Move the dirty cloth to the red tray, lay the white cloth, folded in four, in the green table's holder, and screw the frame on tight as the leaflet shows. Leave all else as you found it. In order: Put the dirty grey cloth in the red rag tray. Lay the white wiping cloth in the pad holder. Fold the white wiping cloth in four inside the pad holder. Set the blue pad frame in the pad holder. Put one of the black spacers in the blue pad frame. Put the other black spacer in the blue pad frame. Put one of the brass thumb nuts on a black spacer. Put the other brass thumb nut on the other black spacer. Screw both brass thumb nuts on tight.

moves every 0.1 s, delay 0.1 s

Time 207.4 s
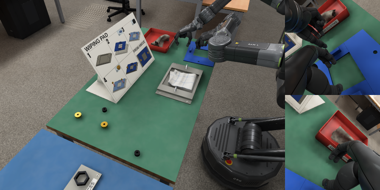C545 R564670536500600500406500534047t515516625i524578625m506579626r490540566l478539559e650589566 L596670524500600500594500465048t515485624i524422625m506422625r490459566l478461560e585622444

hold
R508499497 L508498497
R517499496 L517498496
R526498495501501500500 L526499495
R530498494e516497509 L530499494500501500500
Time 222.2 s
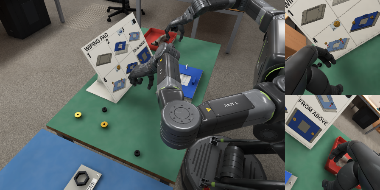C545 R545647512500600500409500542050t515514624i524579625m507579625r490541566l478539559e640602535 L500652419500600500591500458050t515486624i524421625m506421625r491460566l479461560e523604328

L482504494500503500500
L470508490500505500500
L462510488500506500500
L455512486500507500500
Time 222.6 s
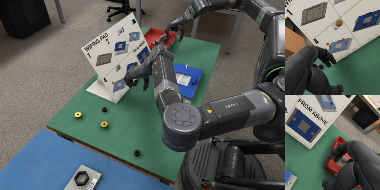C545 R546647513500600500409500542050t515514624i524579625m507579625r490541566l478539559e640602535 L492654417500600500589500454052t515486624i524420625m506420625r491460566l479461560e524605326

L451513486501509501500
L449514485501509501500
L450515485500509501500e498505507
L458518487500507501500e497506511
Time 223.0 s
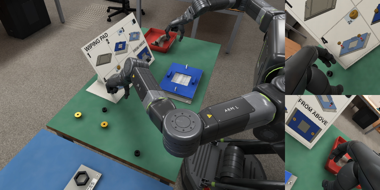C545 R545647512500600500409500542050t515514624i524579625m507579625r490541566l478539559e640602535 L472660411500600500583500444052t515486624i524420625m506420625r491460566l479461560e525608325

L468522490501505501500e497510512
L480521494
L488516496500502500500
L495507498
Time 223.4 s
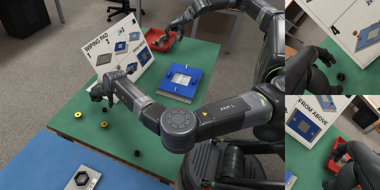C545 R545647512500600500409500542050t515514624i524579625m507579625r490541566l478539559e641602535 L457669407500600500578500437052t515487624i524420625m506420625r491460566l479461560e524612330

hold
L501499500
hold
L501501499t500497500i500503500m500502500
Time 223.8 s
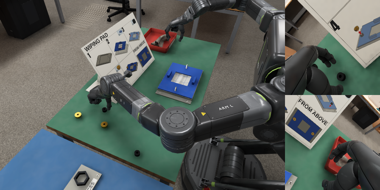C545 R545647512500600500409500542050t515514624i524579625m507579625r490541566l478539559e641602535 L455671406500600500577500436052t515487624i524420625m506420625r491460566l479461560e523613331

L502507499t500495500i500505500m500505500
L502514498t500495500i500505500
L501516498t500496500i500505500m500504500
L501514499t500496500i500505500m500504500
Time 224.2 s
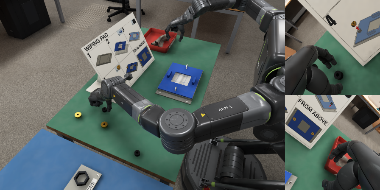C545 R545647513500600500409500542050t515514624i524579625m507579625r490541566l478539559e641602535 L456675406500600500577500436043t515482624i524425625m506424625r491460566l479461560e524614331

L501508500t500496500i500505500m500504500
Lt500496500i500505500m500504500
Lt500496500i500505500m500504500
Lt500496500i500505500m500504500
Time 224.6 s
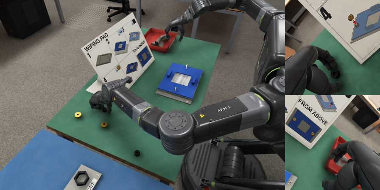C545 R545647512500600500409500542050t515514624i524579625m507579625r490541566l478539559e641602535 L456679406500600500577500436033t515478624i524431625m506429625r491460566l479461560e524616331

Lt500496500i500505500m500504500
Lt500495500i500505500m500504500
Lt500495500i500505500m500504500
Lt500495500i500505500m500504500
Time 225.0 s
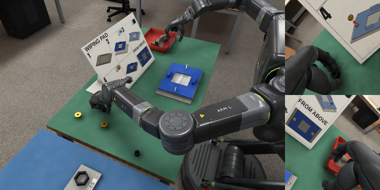C545 R545647512500600500409500542050t515514624i524579625m507579625r490541566l478539559e641602535 L456679406500600500577500436022t515473625i524437625m506434625r491460566l479461560e524616331

Lt500495500i500505500m500504500
Lt500495500i500505500m500504500
Lt500499499i499501499m501500500
Lt500494498i499502499m500501499r499500499l500500499
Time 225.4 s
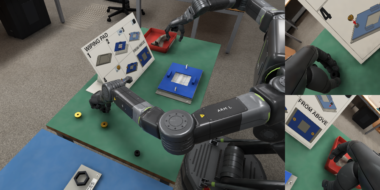C545 R545647512500600500409500542050t515514624i524579625m507579625r490541566l478539559e641602535 L456678406500600500577500436015t515470625i524442626m506438625r491460566l479461560e524616331

Lt500490497i499504498m500503498r500500497l500500497
Lt501489497m500504498r500500497l501500497
Lt501492498r500500497
Lr500500497l501499497
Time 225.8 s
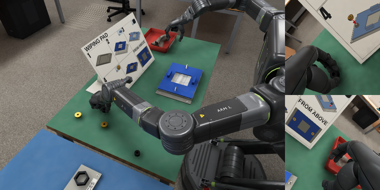C545 R545647512500600500409500542050t515514624i524579625m507579625r490541566l478539559e641602535 L456679406500600500577500436014t515468624i524442625m506437625r490460564l479461557e524616331

L500499499r500500497
Lr500500497l500500498
Lr500500497l500500498
Lt500491498l500500498
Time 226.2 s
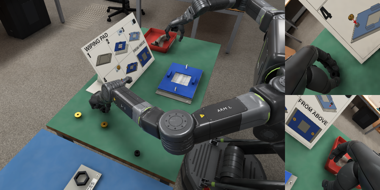C545 R545647512500600500409500542050t515514624i524579625m507579625r490541566l478539559e641602535 L455679406500600500577500437014t516468624i524442625m507437625r490460560l479460554e524616331

Lr500499498l500499498
Ll500499498
L501493499i499505499r500499499
L502482500m499504499r499499499l500499499
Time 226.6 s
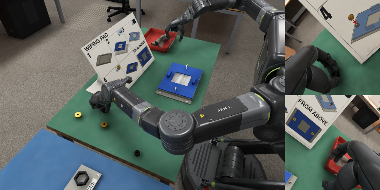C545 R545647512500600500409500542050t515514624i524579625m507579625r490541566l478539559e641602535 L455679406500600500577499436014t515468624i524442625m507437625r491460558l479459552e524616331

L506468503t501490497
L512456508m500505498r499499499e499480495
L525459517m500505498r500499499e499480496
L540475527500499500500i498506498r500498499e498487501
